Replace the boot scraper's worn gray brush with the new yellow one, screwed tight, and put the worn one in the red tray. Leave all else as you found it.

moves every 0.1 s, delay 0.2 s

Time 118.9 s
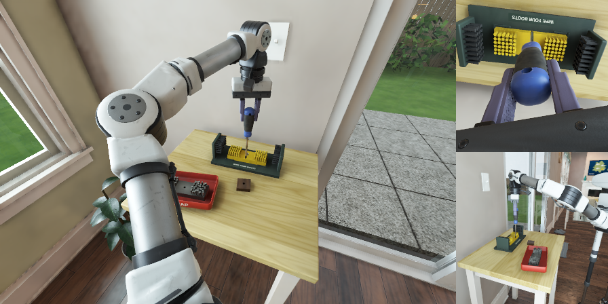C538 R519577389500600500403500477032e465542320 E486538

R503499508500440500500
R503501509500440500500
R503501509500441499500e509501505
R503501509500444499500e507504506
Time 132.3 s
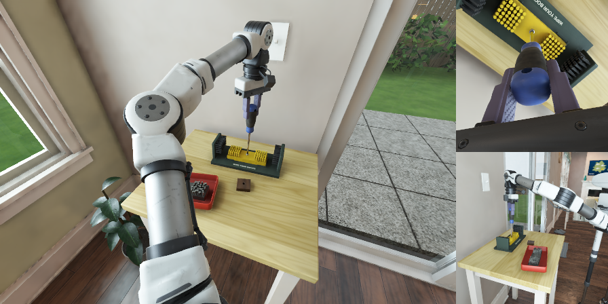C538 R521579396499600500412500452032e471546325 E486538

R500503500500562500500
R500503500500562500500
R500503500500562500500
R500503500500562501500
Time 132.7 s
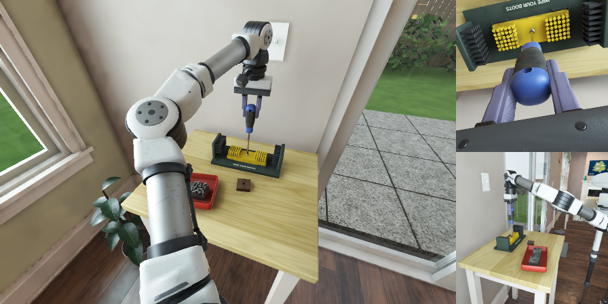C538 R521579396500600500407500537032e471549326 E486538

R500503501500562501500
R500503501500562501500
R500503500500561500500
R500503500500561500500
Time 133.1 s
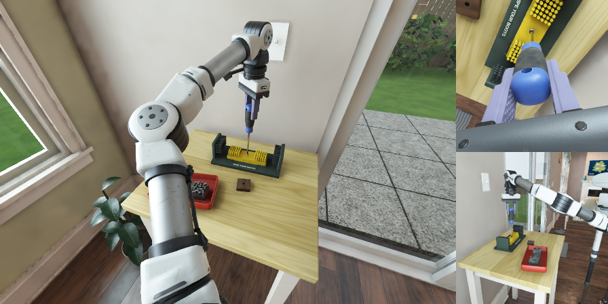C538 R521580396500600500479500598032e471552328 E486538

R500503500500562500500
R500503500500562501500
R500503500500562500500
R500503501500558500500
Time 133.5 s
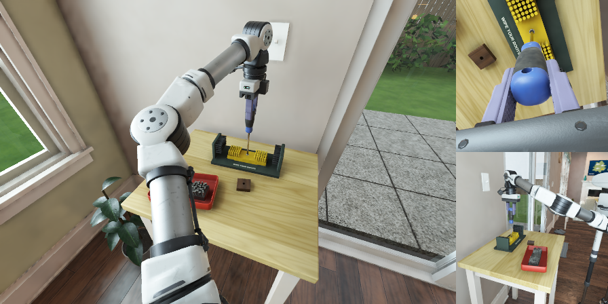C538 R521580396500600500553500585032e471553328 E486538

R500503501500538500500
hold
hold
R500503500500501500500
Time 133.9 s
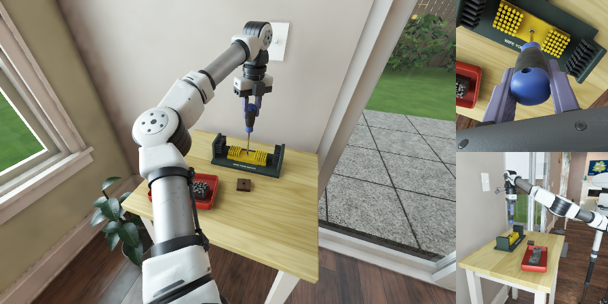C538 R521580396500600500593500536032e471555329 E486538

R500502500
R500499501
R500496501500497500500
R500496500500476500500
R500497500500454500500
R500499500500442499500
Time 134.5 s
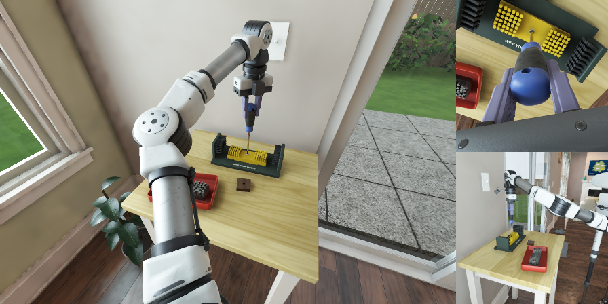C538 R521579396500600500592500540032e471554329 E486538

R501500500500440499500
R500500500500439499500
R500500501500439500500
R500500500500440500500
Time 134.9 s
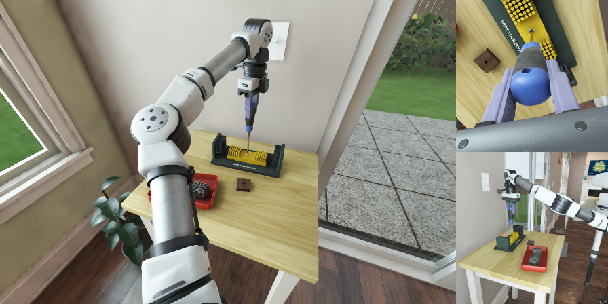C538 R521578396500600500533500594032e471552328 E486538

R500500500500440499500
R499500500500439499500e500491497
R499500500499439499500
R500499500500439500500
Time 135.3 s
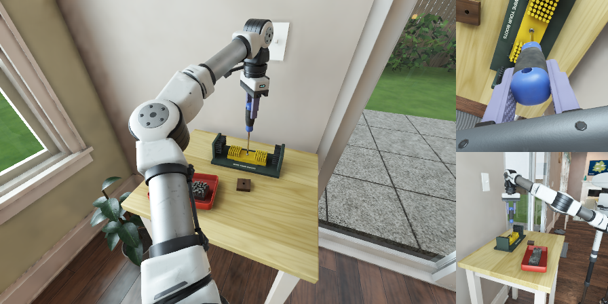C538 R521578396500600500459500591032e471550327 E486538

R500500501500439500500
R500500500500440500500
R500500500500440499500
R500500500500439499500
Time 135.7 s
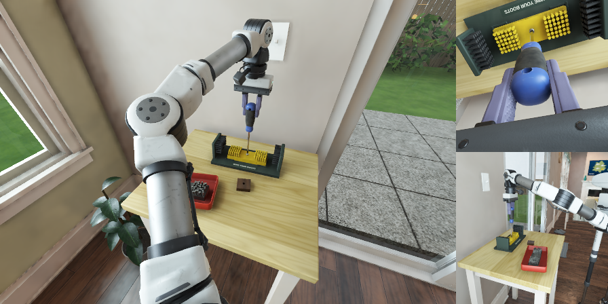C538 R521578396500600500403500526032e471546325 E486538

R499499500500439500500
R500500500500439500500
R500500499500440500500e501496498
R500500499500440499500
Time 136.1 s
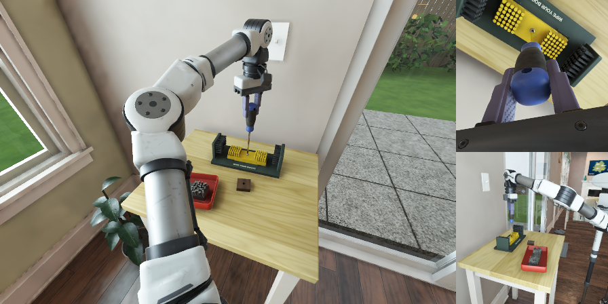C538 R521578396500600500418500443032e472543324 E486538

R500500500499439499500e501498499
R500500500499439499500
R500500500500443500500
R500503500500464500500
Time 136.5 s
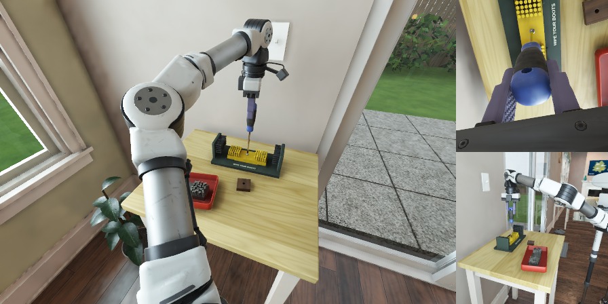C538 R520578396500600500491500400032e472541323 E486538

R500506500500490500500
R500506500500522500500
R500503500500546500500
R500503501500559500500
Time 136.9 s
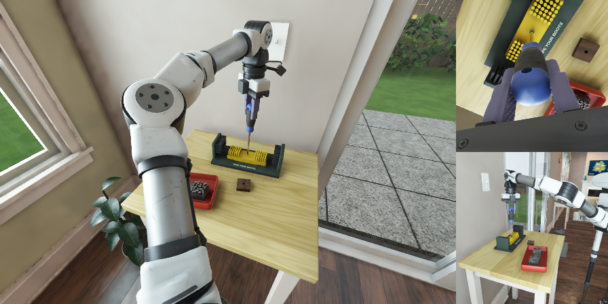C538 R521580396500600500542500409032e472540322 E486538

R500503501500561500500
R500503500500562500500
R500503500500562501500
R500503500500562501500
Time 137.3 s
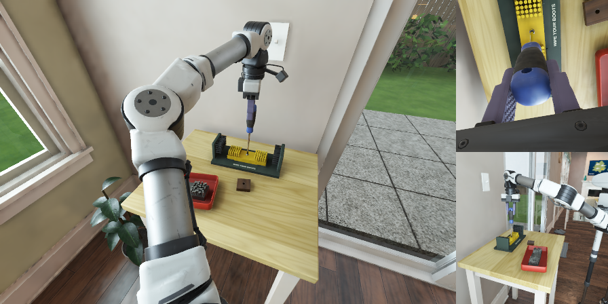C538 R521580396500600500460500408032e471544324 E486538

R500503501500562500500
R500503501500562500500
R501503500500562501500
R501503500500562501500
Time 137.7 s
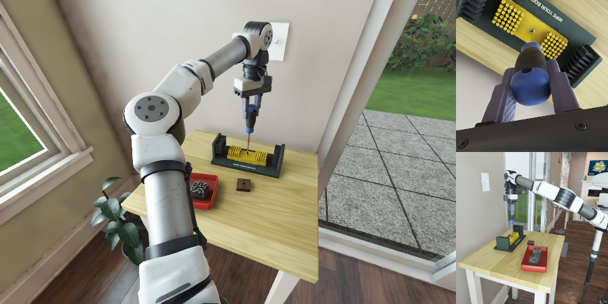C538 R521580396500600500404500472032e471547326 E486538

R500503500500561500500
R499503501500561500500
R500503500500562500500
R500503500500562501500
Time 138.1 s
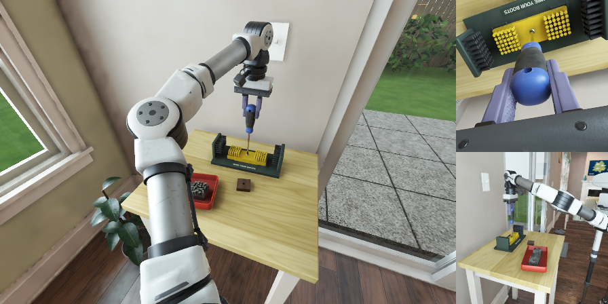C538 R521580396500600500411500546032e471549327 E486538

R500503500500562501500
R500503500500562500500
R500503500500562500500
R500503500500562500500
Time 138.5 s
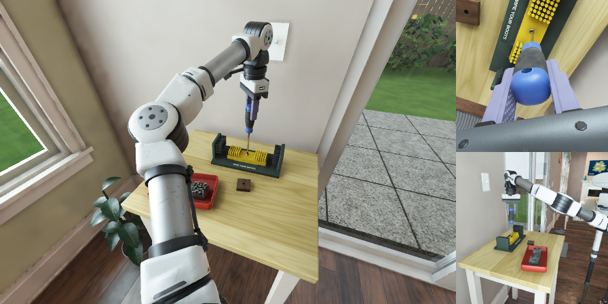C538 R521580396500600500490500599032e470552328 E486538

R500503501500562501500
R500503501500562501500
R500503500500557500500
R500503500500537500500
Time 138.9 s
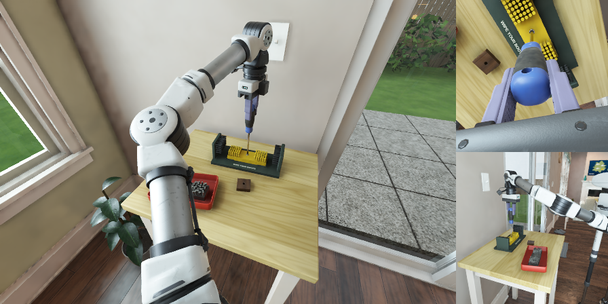C538 R521580396500600500570500571032e471554329 E486538

hold
R500503501499504500500
hold
hold
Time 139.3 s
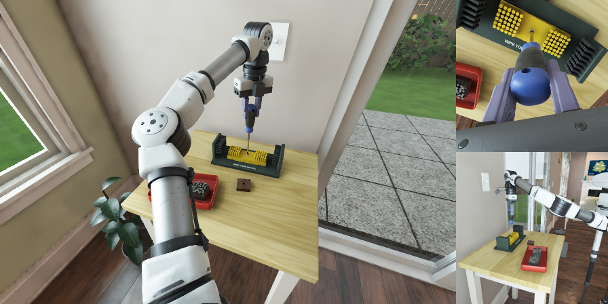C538 R521580396500600500593500536032e471555329 E486538

R500499500
R500496500500496500500
R500496500500476500500
R500497500500454500500
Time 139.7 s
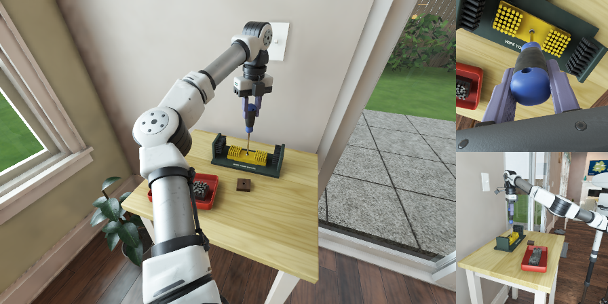C538 R521580396500600500594500535032e471555329 E486538

R500499500500442500500
R501500500500440499500
R500500500500440499500
R500500500500439499500
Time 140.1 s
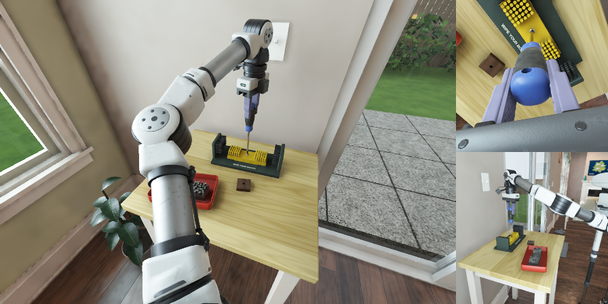C538 R521579396500600500553500585032e471553328 E486538

R500500500500439500500
R500500501500439500500
R500500501500440499500
R499500500500440499500
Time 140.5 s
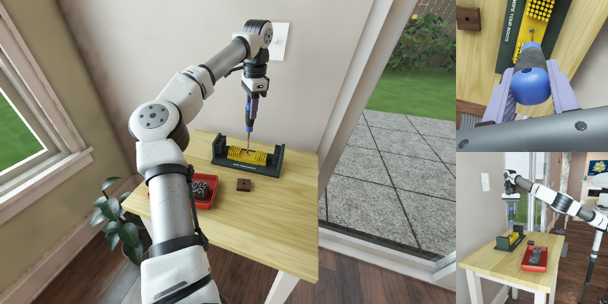C538 R521579396500600500458500591032e471550327 E486538

R499499500500439500500
R500500500500439500500
R500500500500439500500
R499500500500439499500
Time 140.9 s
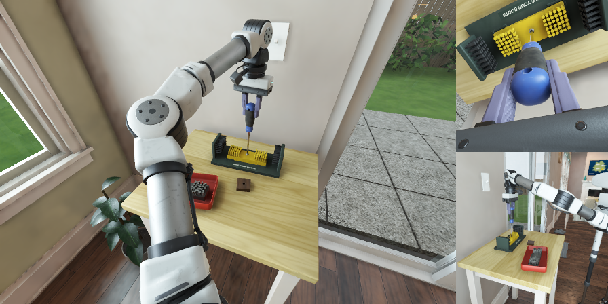C538 R521579396500600500404500526032e471547326 E486538

R500499500500439499500
R500500500499440499500
R500500500499440500500
R500500500500439500500
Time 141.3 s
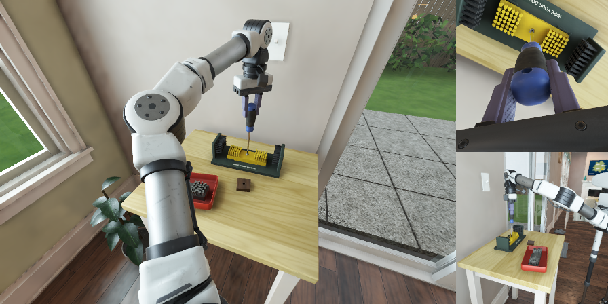C538 R521579396500600500418500443032e472544324 E486538

R500500499500439500500e500495497
R500500499500440500500e500500500
R500500500500440499500
R500501500500443499500
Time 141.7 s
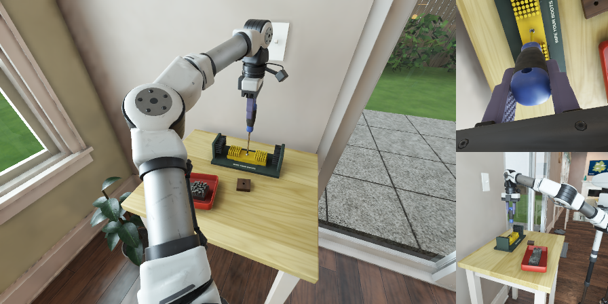C538 R521579396500600500491500400032e472542323 E486538

R500503499500463500500
R500506500500490500500
R500505500500522500500
R500503501500546500500
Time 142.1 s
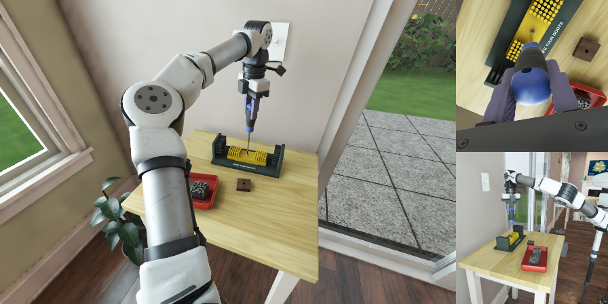C538 R521580396500600500543500410032e472541323 E486538

R500503501500559501500
R500503501500562501500
R500503500500562500500
R500503501500561500500
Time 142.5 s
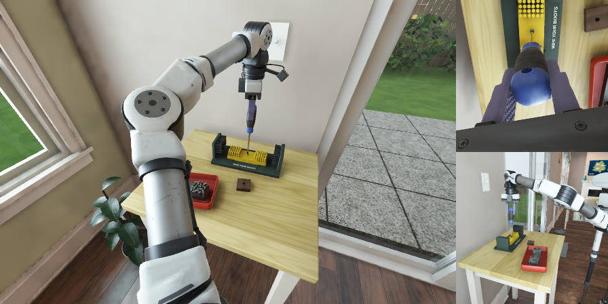C538 R521580396500600500470500405032e471544324 E486538

R500503501500562500500
R500503501500562501500
R500503500500562500500
R500503500500562500500
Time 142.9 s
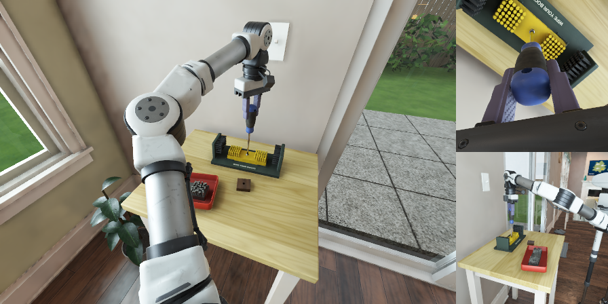C538 R521580396500600500408500462032e471547326 E486538

R500503500500562500500
R501503500500562501500
R500503500500562501500
R500503500500561500500
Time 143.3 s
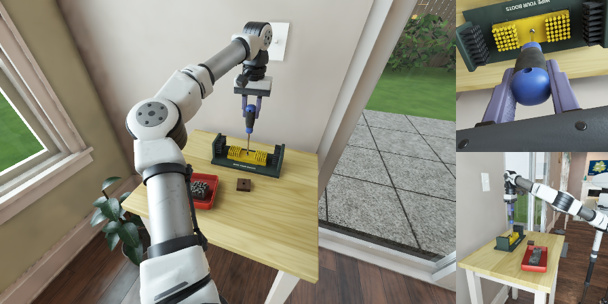C538 R521580396500600500412500547032e470550327 E486538

R499503501500561500500
R500503500500562500500
R500503500500562501500
R500503500500562501500
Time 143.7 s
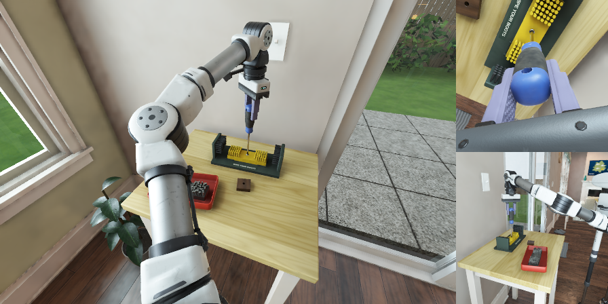C538 R521580396500600500479500598032e470552328 E486538

R500503501500562500500
R500503501500562500500
R500503500500562500500
R500503500500558500500
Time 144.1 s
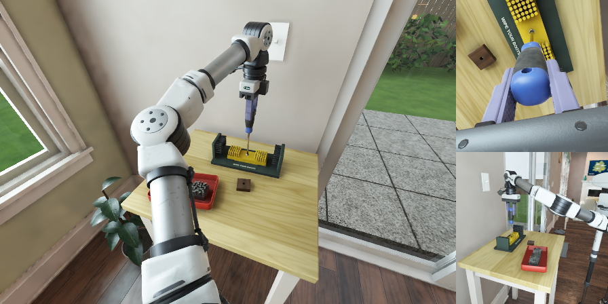C538 R521580396500600500562500579032e471554329 E486538

R500503500500537500500
R500503501500515500500
hold
hold
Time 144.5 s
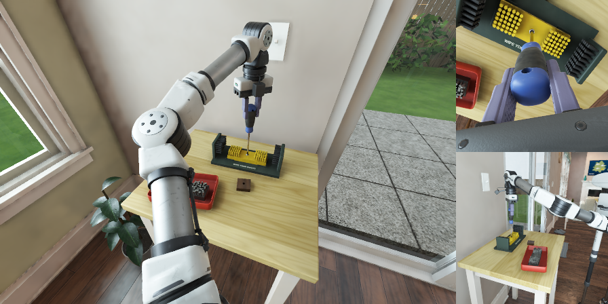C538 R521580396500600500593500535032e470555329 E486538

R500499500
R500496500500497500500
R500496500500477500500
R500498500500454500500
R500499501500442499500
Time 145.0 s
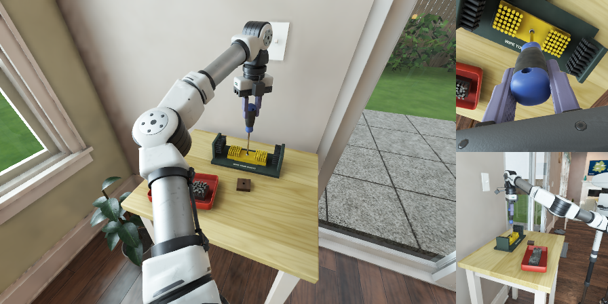C538 R521579396500600500592500540032e471554329 E486538

R500499501500439499500
R500500500500439499500
R500500500500439500500
R500500500500440500500
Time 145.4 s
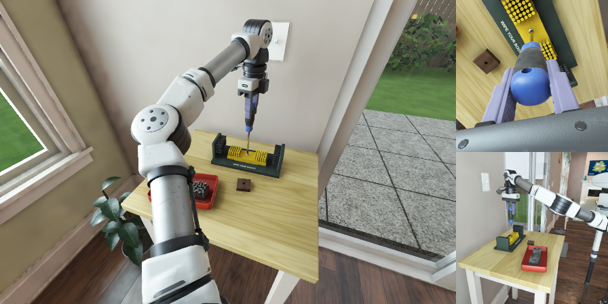C538 R521579396500600500533500594032e471552328 E486538

R500500500500440499500
R500500500500439499500
R500500500499439499500
R500500500500439500500
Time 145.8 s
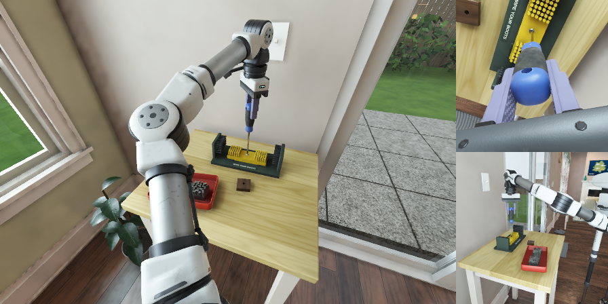C538 R521579396500600500459500591032e471550327 E486538

R500500501500439500500
R499500500500440499500
R499500500500440499500
R500499500500439500500
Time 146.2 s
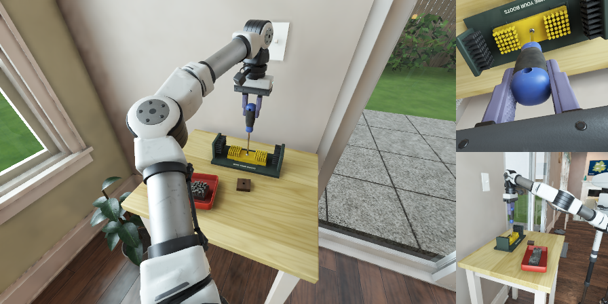C538 R521579396500600500401500515032e471547326 E486538

R501499500500439500500
R500500500500440500500
R499500500500440499500
R500500500500439499500
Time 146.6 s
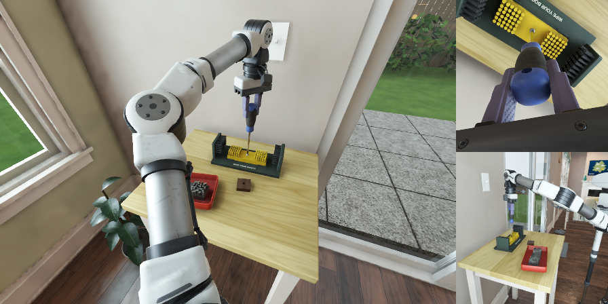C538 R521579396500600500418500443032e471545325 E486538

R500500499499439499500
R500500499499439500500e501501501
R500500500500443500500
R500505500500464500500
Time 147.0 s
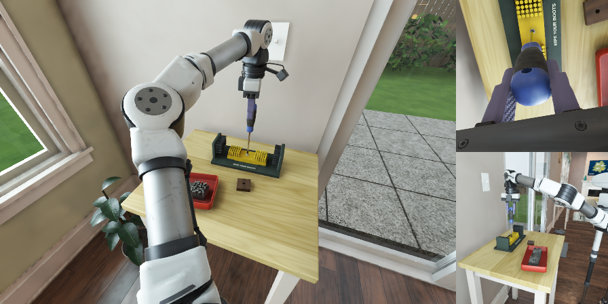C538 R520579396500600500502500400032e472542323 E486538

R500507500500490500500
R500506500500522500500
R500505500500546500500
R500505501500558500500
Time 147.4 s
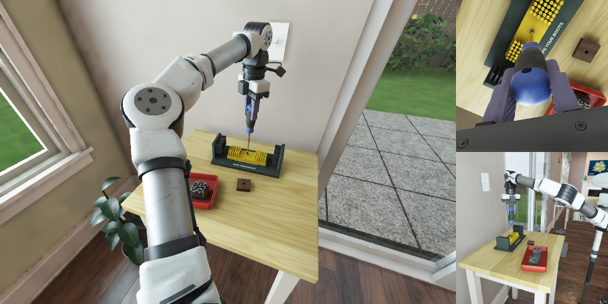C538 R521580396500600500542500409032e472542323 E486538

R500505501500561500500
R500505501500561500500
R500505501500561500500
R500505501500561501500
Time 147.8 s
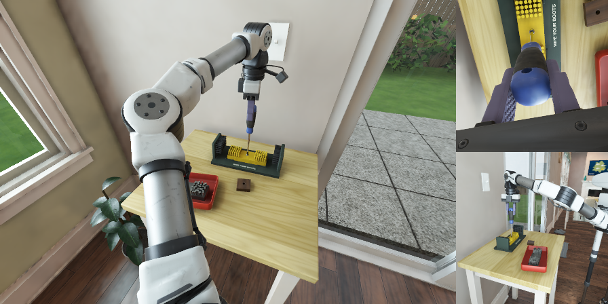C538 R520580396500600500471500404032e471545325 E486538

R501505501500561501500
R501505501500561501500
R500505501500561500500
R500505501500561500500
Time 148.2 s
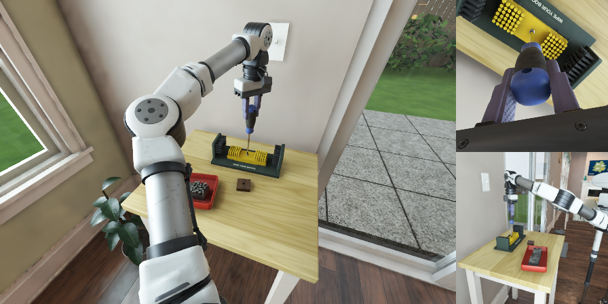C538 R521580396500600500408500460032e470548326 E486538

R500505500500561500500
R500505500500562500500
R500505501500562500500
R500505501499561500500
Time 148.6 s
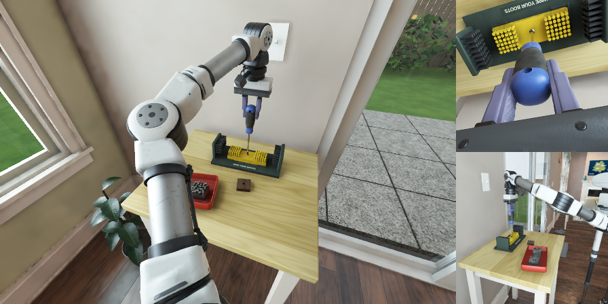C538 R521580396500600501415499553032e470551327 E486538

R500505501500561501500
R500505500500561500500
R500505500500561500500
R500505500500561500500
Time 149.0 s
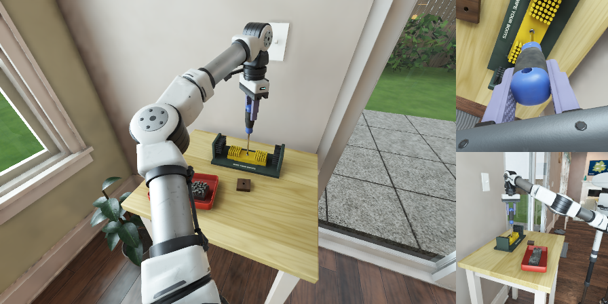C538 R521580396500600500486500599032e470553328 E486538

R500505501500561500500
R500505501500561500500
R500505501500561500500
R500505501500562500500e499502500
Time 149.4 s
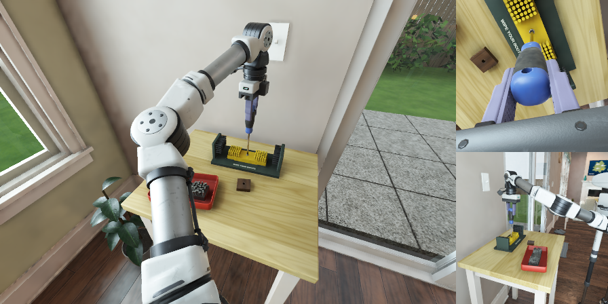C538 R521580396500600500557500582032e470554329 E486538

R500505501500562500500
R500505501500561500500
R500505501500557500500
R500504501500537500500
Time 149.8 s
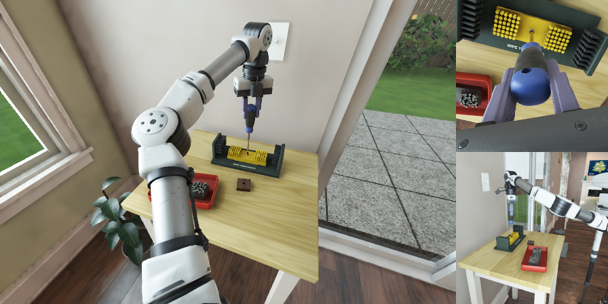C538 R521580396500600500600500498032e471555329 E486538

R500504500500515500500
hold
hold
R500500501
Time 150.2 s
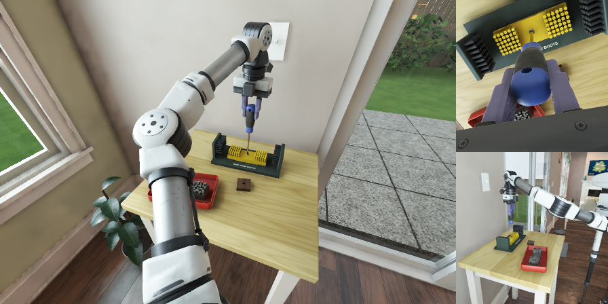C538 R521580396500600500590500457032e471556329 E486538

R500496501499497500500
R500496500500477500500
R501497499500454500500
R500499500500442500500
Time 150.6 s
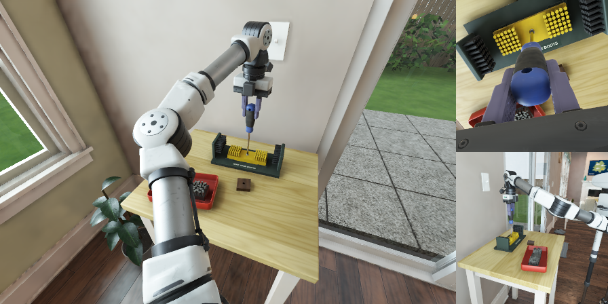C538 R521579396500600499591500458032e471555329 E486538

R500500501500440499500
R500500500500439499500
R500500500500439499500
R500500500500440500500
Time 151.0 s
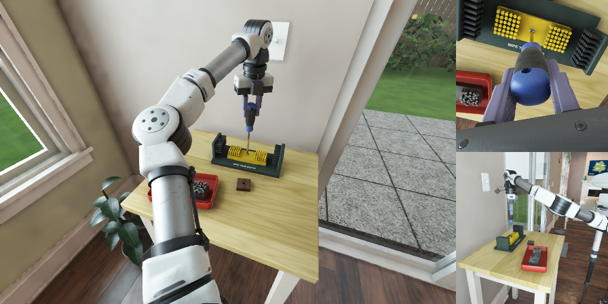C538 R521579396500600500591500541032e471553328 E486538

R500500500500440500500
R500500500500439499500
R500500501500439499500
R500500501499439499500
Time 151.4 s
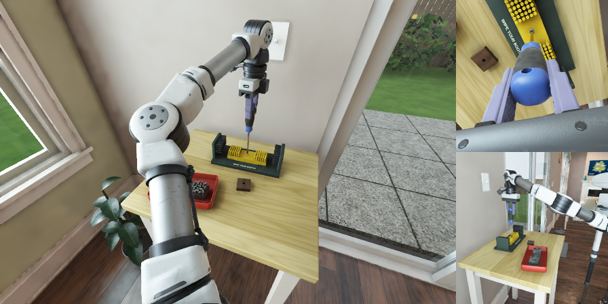C538 R521579396500600500527500596032e471550327 E486538

R500500500500439499500
R500499500500439500500
R500499500500440500500
R500500500500440500500
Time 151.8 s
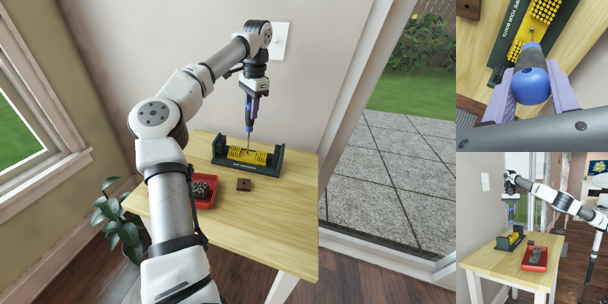C538 R521579396500600500452500588032e471549326 E486538

R500500500500439499500
R500500500500439499500
R500500500500440499500
R499500500500440500500
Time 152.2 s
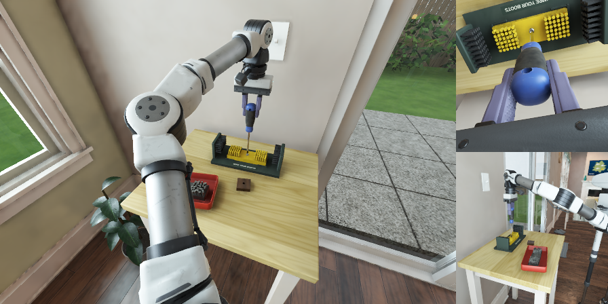C538 R521579396500600500400500509032e471545325 E486538

R499500500499439500500
R500500500499439500500
R500500500500443500500e500499500
R500504499500464500500
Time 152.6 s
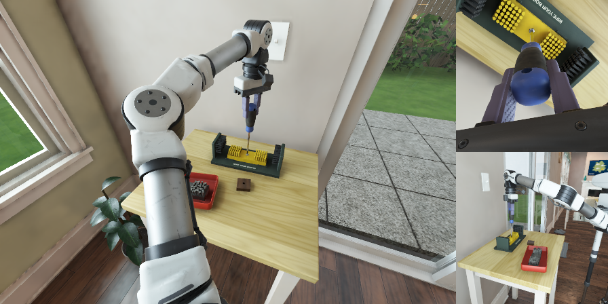C538 R520579396500600500429500429032e472542323 E486538

R500508500500490500500e495510504
R500507500500521500500
R500505501500546500500
R500505501500558500500
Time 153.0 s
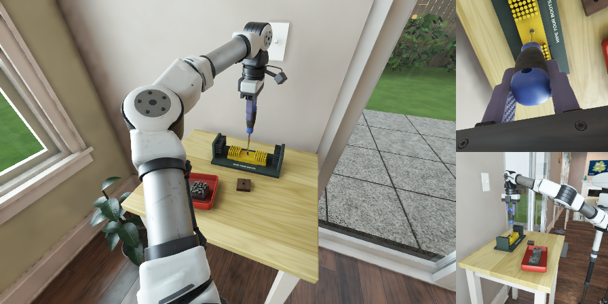C538 R521580396500600500464500407032e471543324 E486538

R500505501500561501500
R501505501500561501500
R500505501500557500500
R500505501500537500500
